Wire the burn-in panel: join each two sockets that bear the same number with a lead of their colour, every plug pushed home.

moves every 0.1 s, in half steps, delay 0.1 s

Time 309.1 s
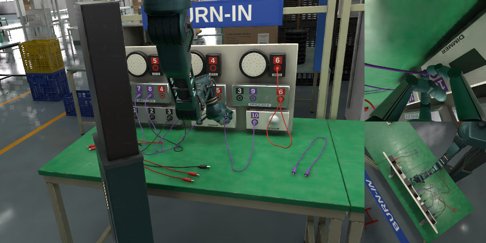C523 R536652602544576548507444583020t500530606i511506649m489506648e494602526

hold
hold
Ri511506498m489506498
hold
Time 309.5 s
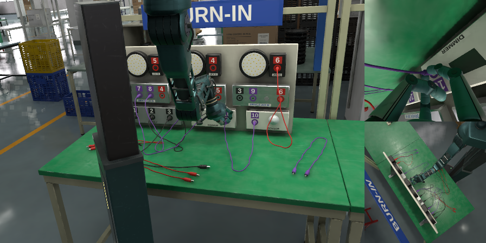C523 R536652602544576548506444583020t500530606i511506648m489506648e494603526

Ri511506498m489506498
Ri511507502m488507502
Ri504503504m495503504
Ri500500505m500500505
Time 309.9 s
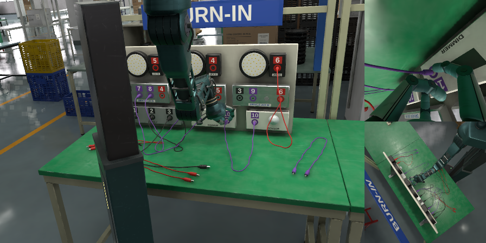C523 R535652603544576548506444583042t500530606i525514648m475514648e494603526

Rm503498504
Ri498499502
Ri499499501
hold
hold
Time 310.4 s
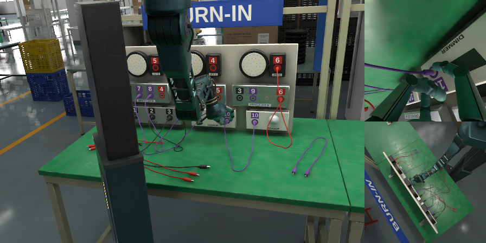C523 R535652602544576548506444583038t500530606i523513652m478513652e494603526

R499502492504498498500
R498504483510494498500
R498504478511492496500
R496504476512492494500
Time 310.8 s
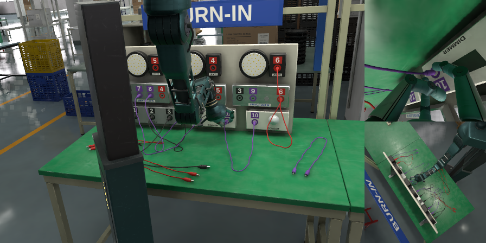C523 R535653600543573553503440580038t500530606i522513652m478513652e493605520

R496504479514494496500
R497504482512494497500
R498502490507496498500
hold
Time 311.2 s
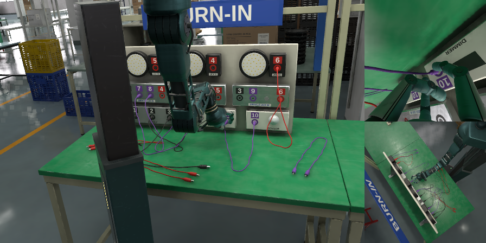C523 R534653596543567561498434575038t500530606i522513652m478513652e491608511

R500500500
hold
hold
Ri488493500m514492499
Ri480488491m520488491
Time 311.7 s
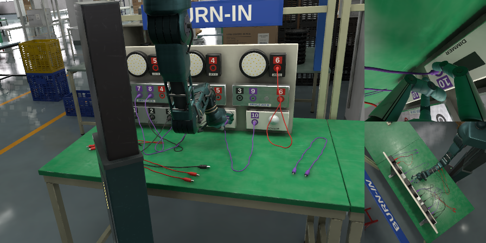C523 R534653596543567561498434575037t500530606i522513652m478513652e491608511

Ri479488489m521488489
Ri480488486m519489487
hold
Ri482489487
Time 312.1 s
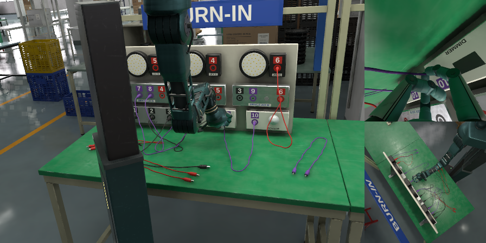C523 R535653597543567561498434575013t500530606i507504647m494504647e491608512

Ri481489483
hold
hold
R500500500
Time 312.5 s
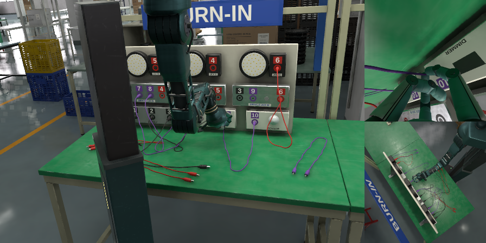C523 R535653597543567561498434575014t500530606i507504647m493504647e491608512

R500500503i480489483m518489486
R502500510m520489483
R506500518
R507500526
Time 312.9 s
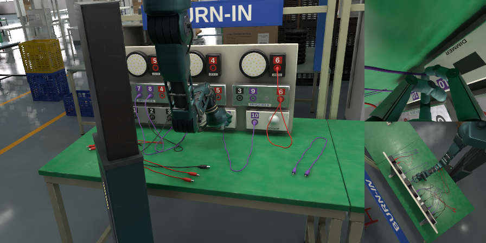C523 R535654597543567560498434575014t500530606i507504646m494504646e491608513

R509498530
R509498530i481489485
R511498532i481489485
R509498533
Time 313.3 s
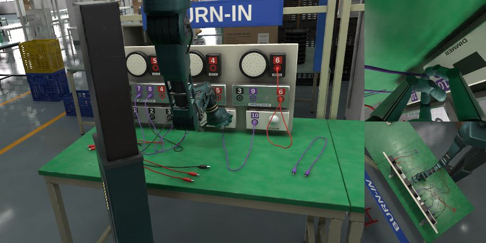C523 R535654599543568560498435576013t500530606i507504645m494504645e492607515

hold
hold
R507496529
R505496519
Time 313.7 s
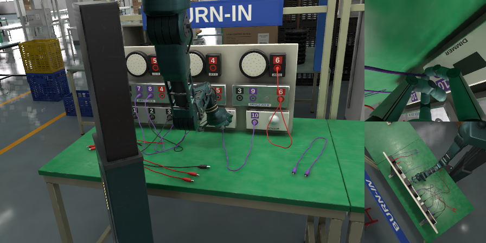C523 R535654599543568560498435576013t500530606i507504645m494504644e492607516

R501496508
R498496499
R496496492
R496496492
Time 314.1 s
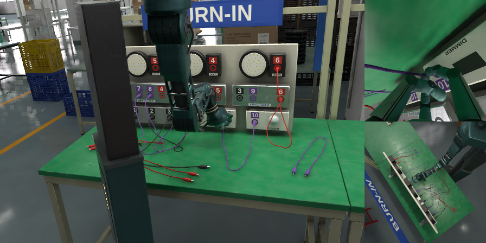C523 R535654598543567561498434575014t500530606i507504646m494504645e491608513

hold
hold
Ri481489484
Ri498499498m500500503
Ri511506499m484509507
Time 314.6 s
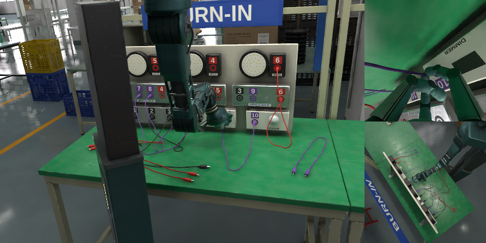C523 R535653598543567561498434575014t500530606i507504646m493504646e491608513

Ri511506498
Ri514508502
Ri510506505
Ri505503506
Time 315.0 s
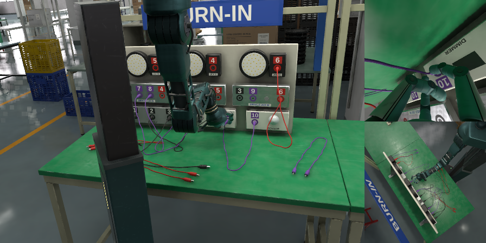C523 R535653597543567561498434575033t500530606i518510646m480512652e491608512

Ri501500504
hold
hold
hold
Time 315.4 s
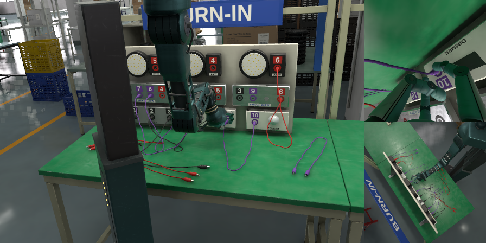C523 R535653597543567561498434575038t500530606i523513652m478513652e491608512

R488482483
R478464464i499500501
R468460444
R467466430
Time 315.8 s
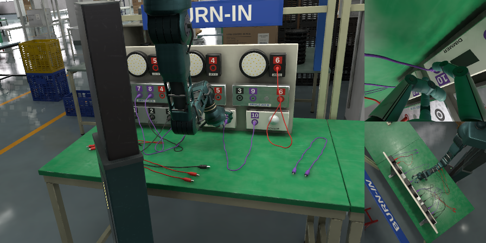C523 R532649592543567561498434575038t500530606i523513652m478513652e489610506

R473476432
R480486445
R488496470
hold
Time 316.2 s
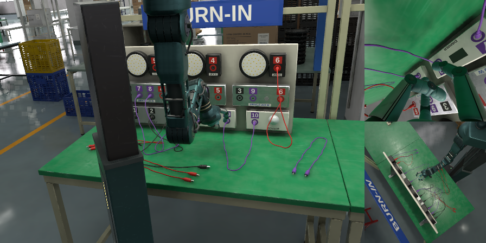C523 R526644579543567561498434575038t500530606i522513653m478513652e486612495

hold
hold
hold
hold
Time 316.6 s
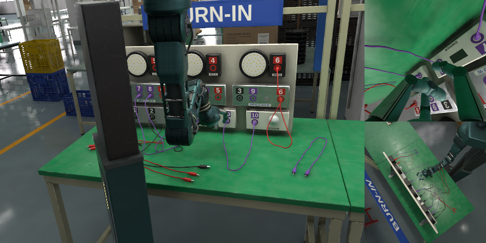C523 R526644579543567561498434575038t500530606i522513653m478513652e486612495

R500494500
R500482500e500482500
R500468500e500466497
R500464500e500460497
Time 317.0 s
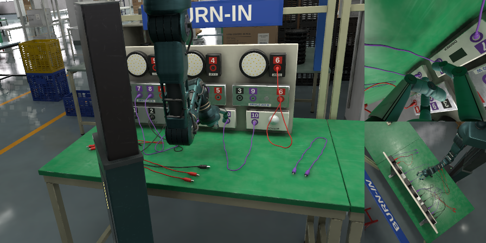C523 R526641579543567561498434575037t500530606i522513653m478513652e486608496

R500472500e500470497
R500486500e500484500
hold
hold
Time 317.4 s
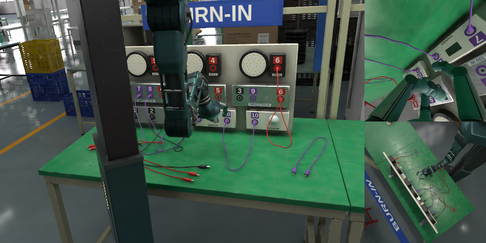C523 R526637579543567561498434575038t500530606i522513653m478513652e486604495

hold
hold
R491504480502512504500
R479510455505528509500
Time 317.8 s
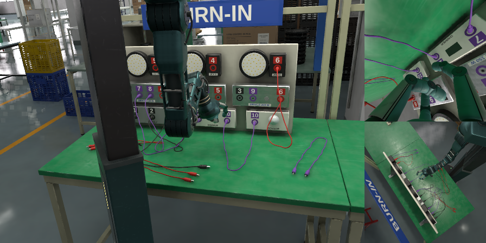C523 R525637578544567560501433575037t500530606i522513653m478513652e485604494

R469518434507540513500
R463520422509548515500
R461522418510554516500
R461522420510554516500
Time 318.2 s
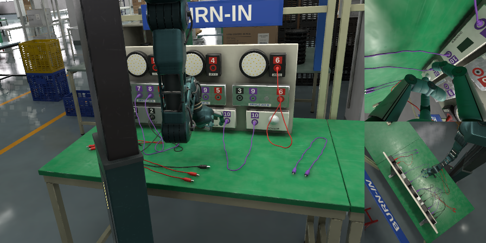C523 R518641562555569547532430565038t500530606i522513653m478513652e483604482

R462520426510554513500
R461516433511556509500
R462514442512556507500
R463514447511556506500
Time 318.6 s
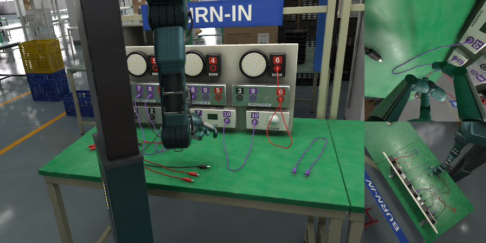C523 R510645547566570528558429540038t500530606i522513653m478513652e484603473

R465512451509558505500
R465512457509556505500
R468518464509552502500
R472526467507546501500
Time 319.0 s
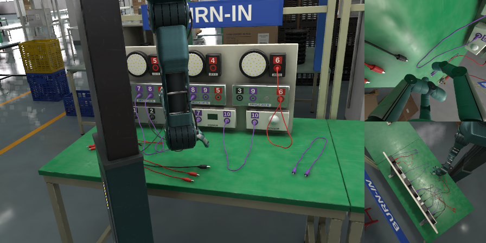C523 R503648537571570505570429509038t500530606i522513653m478513652e487603471

R480536477506534502500
R490540487503520503500
R497532495
R498520499
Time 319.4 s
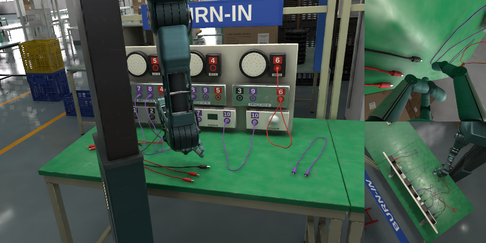C523 R500655533571571495571429495038t500530606i522513653m478513652e488603471

hold
R500502500
hold
hold
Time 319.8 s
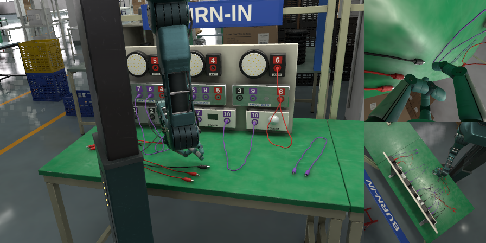C523 R500657533570571495571430496037t500530606i522513653m478513652e488602471

hold
R501512498500504500500
R503526497500510500500
R503536497500512500500
R504540498500510500500
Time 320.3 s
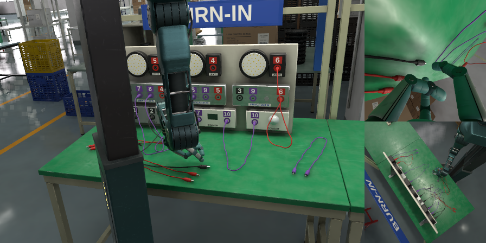C523 R500660533570571492570429493038t500530606i522513653m478513652e488603472

R503536500
R500528500
R498518499
R498510499
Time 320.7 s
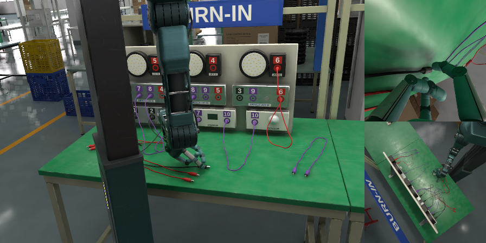C523 R501667532570571490570429490037t500530606i522513653m478513652e487603473

R500504500
hold
hold
hold
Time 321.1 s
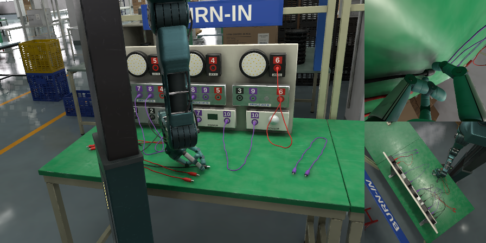C523 R501668532570571490570429490038t500530606i522513653m478513652e487603473

Ri492495500m509495500
Ri480489492m520488491
Ri478487487m522487487
Ri478487486m521488486
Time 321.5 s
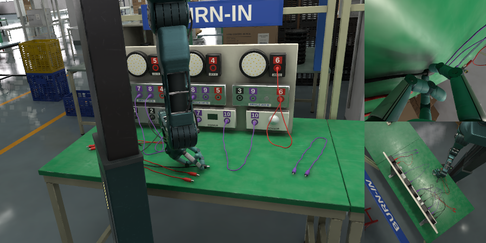C523 R501668532570571490570429490024t500530606i514508651m488507650e487603473

Ri479488485m521488484
Ri479488485
hold
hold
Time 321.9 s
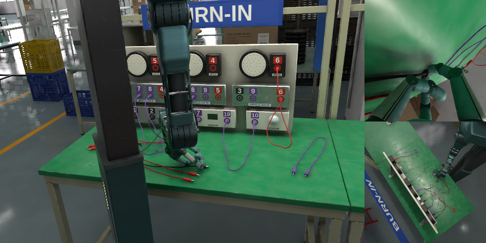C523 R501668532570571490570429490023t500530606i513508650m488507649e487603473

hold
R500488500
R500472500
R500450500
R501440498
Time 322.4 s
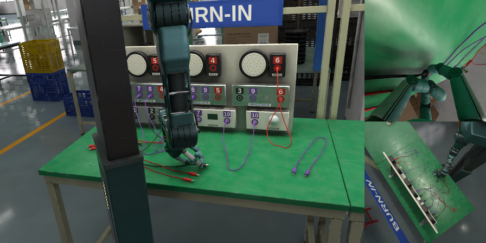C523 R501664532570571490570430490023t500530606i513508650m488507649e487603472

R500456500
hold
hold
hold
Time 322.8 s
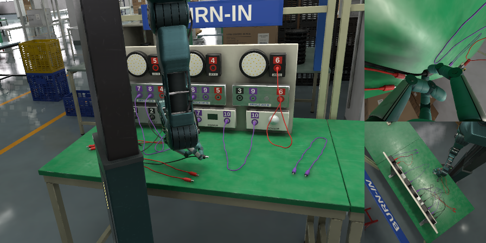C523 R501657532570571490570430490023t500530606i513508650m488507649e488603472

hold
hold
R500498500
R500486500e500488500
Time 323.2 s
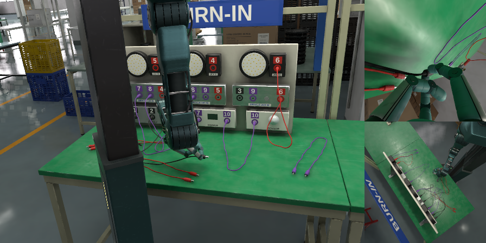C523 R501657532570571490570429490023t500530606i513508650m488507649e488603472

R500470500e500470500
R500456500e500458500
R500450500e500456500
R500450500e500458500
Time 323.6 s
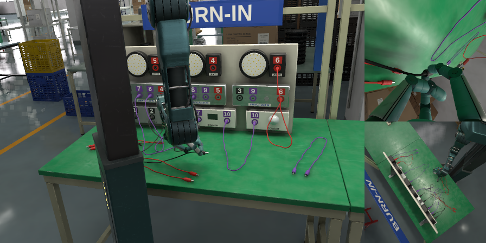C523 R501650532570571490570429490023t500530606i513508650m488507649e488595472

R500456500e500458500
R500472500e500458500
hold
R500498500
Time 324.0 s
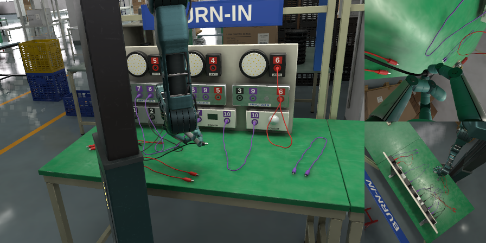C523 R501642532570571490570429490023t500530606i513508650m488507649e488589472

hold
hold
hold
R514480511504490498500
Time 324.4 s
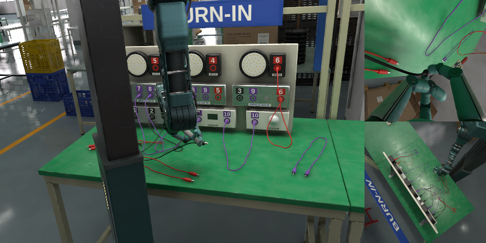C523 R501642532570571490570429490023t500530606i513508650m488507649e488588472

R528458525508478499500
R540436537511466499500
R547424543514458498500
R552420547517456498500
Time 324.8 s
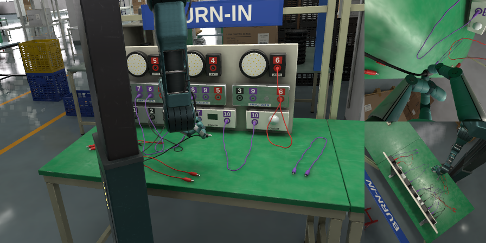C523 R507632539570571508571430499023t500530606i513508650m488507649e485587469

R552420550516454500500
R556426555512452497500
R558434562511448493500
R559454573506446487500
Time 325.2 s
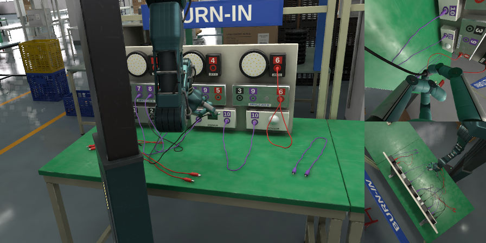C523 R518615551563568538568429515023t500530606i513508650m488507649e479588473

R562474583501444480500
R562494588497442475500
R564510587496442473500
R566522574491442483500
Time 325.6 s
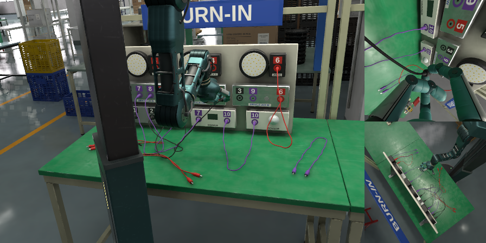C523 R531611569551560562546420539023t500530606i513508650m488507649e483589488

R571528562483442492500
R567530554478450502500
R560526550477462507500
R544516548482476506500
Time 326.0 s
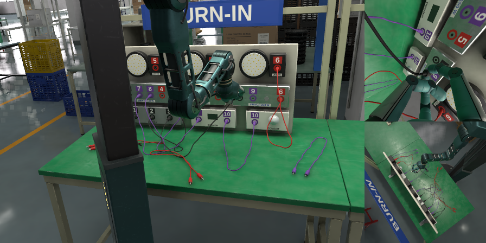C523 R545617582527566570524425562023t500530606i513508650m488507649e497587506

R525506546
R511500534497498500500
R504498521
hold
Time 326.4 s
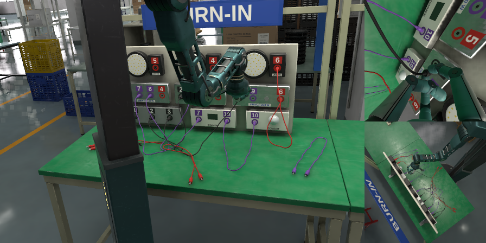C523 R550619590520571568520430568023t500530606i513508650m488507649e503583513

hold
hold
hold
R500500500
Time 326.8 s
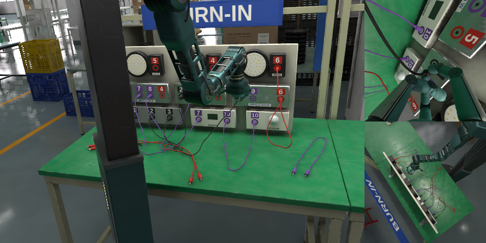C523 R550619591520571568520430568023t500530606i513508650m488507649e503583514

hold
hold
R499508504
R497518510503500500500
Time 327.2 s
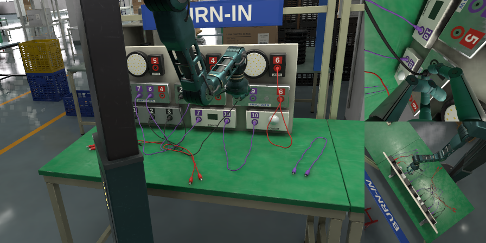C523 R550619591520571568520430568023t500530606i513508650m488507649e503583514

R497520513503502500500
R497518510
R498512506
R499508504
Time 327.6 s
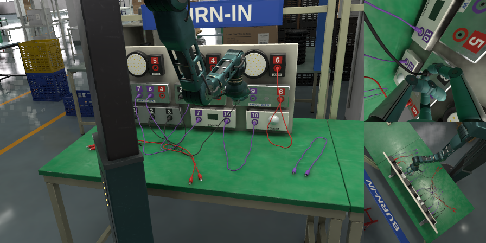C523 R549623593521570568521429567023t500530606i513508650m488507649e503583514

R500504503
R501502506
R502500507
R502500507
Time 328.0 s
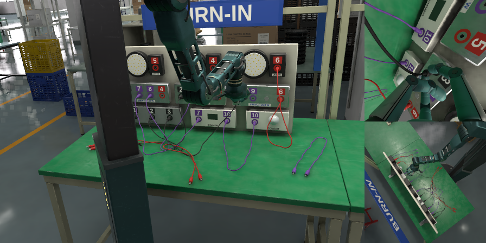C523 R549624594521570568521429567023t500530606i513508650m488507649e503583514

R502500507
R502500510
R502498510
R502498507
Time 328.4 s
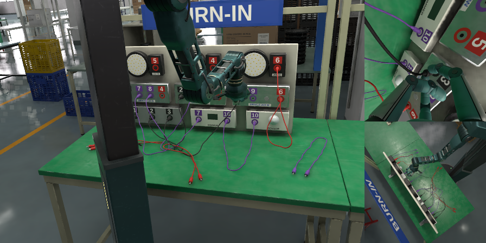C523 R550624596521570568521429567023t500530606i513508650m488507649e504582516

R503500505
R503500505
hold
hold
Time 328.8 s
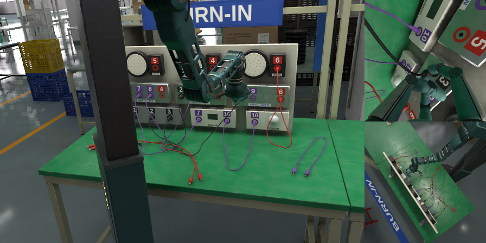C523 R550624597521570568521429567023t500530606i513508650m488507649e504582517

hold
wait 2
R502500504503502500500
R502502510504502498500
R504502514
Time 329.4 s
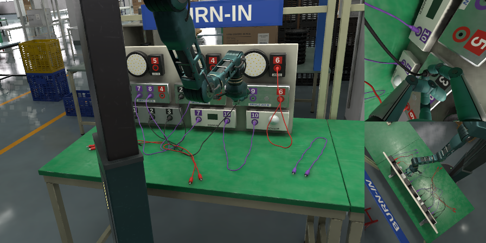C523 R550624597521569569521428566023t500530606i513508650m488507649e504582516

R506500518
R507500521
R508500525
R509500527
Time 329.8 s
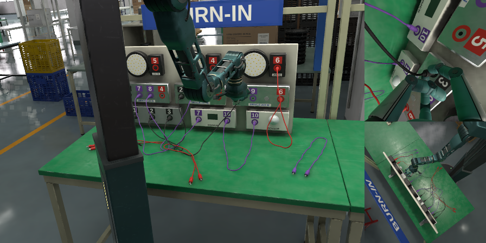C523 R550624599522569569521428566023t500530606i513508649m488507648e505581518

R508502525
R507500523
hold
hold
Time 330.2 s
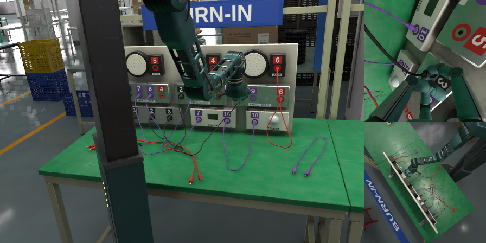C523 R551624600522569569521428566023t500530606i513507649m488507648e505581519

R504500514
R502500507
R502500501
R500500497
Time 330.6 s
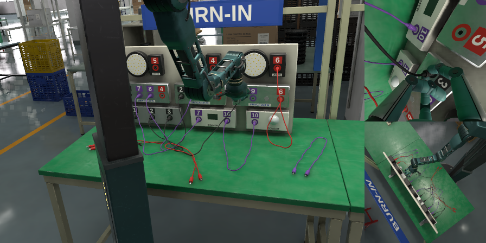C523 R551624600522569569521427566023t500530606i513507649m488507648e505581518

R500500497
R500500497
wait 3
Ri496498496m504498496
Ri510506498m489506498
Ri511506498
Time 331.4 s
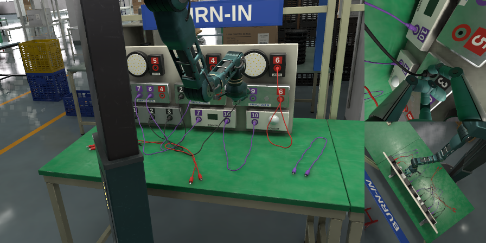C523 R551624599522569569521427566025t500530606i514508649m487508648e504582517

Ri511506497m489506497
Ri508504502m492504503
Ri501501505m498501505
Ri497498505m502499505
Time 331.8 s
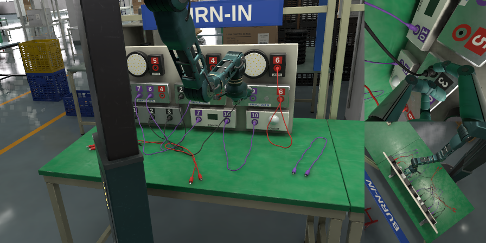C523 R551624599522569569521427565043t500530606i526515648m475514647e504582517

Ri496498503m503498503
hold
Ri499499501m501499501
hold
